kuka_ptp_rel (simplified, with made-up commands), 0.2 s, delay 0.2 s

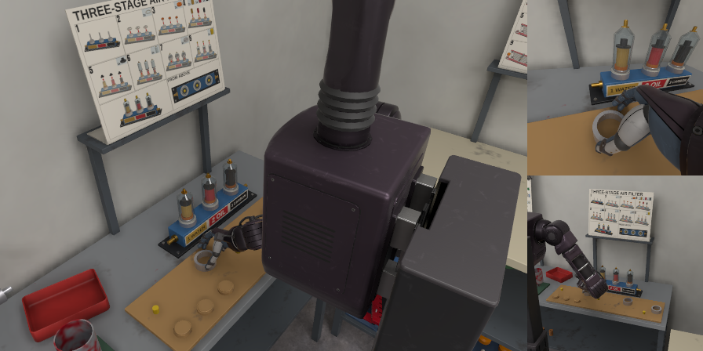R joints 0 36 -41 96 -21 -42 120, 437 -174 40, 39 44 -81, 75 -66 0, 64, tips 12 1 104, 20 78 105, 6 78 105, -8 34 56, -18 33 50. Torso joints 851. Base. Camera -91 410 852, 42 -70 -58, -85 -53 2

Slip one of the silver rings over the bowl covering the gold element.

PTP_REL {A1 0.14, A2 -0.09, A3 -0.03, A4 -0.19, A5 0.06, A6 0.06, A7 -0.06}
GRIP(56.7)
SET_thumb({thumb_x 0.6, thumb_y -4.3, thumb_z -0.1})
SET_index({index_x 0.0, index_y -2.9, index_z 0.0})
SET_middle({middle_x 0.0, middle_y -3.2, middle_z 0.0})
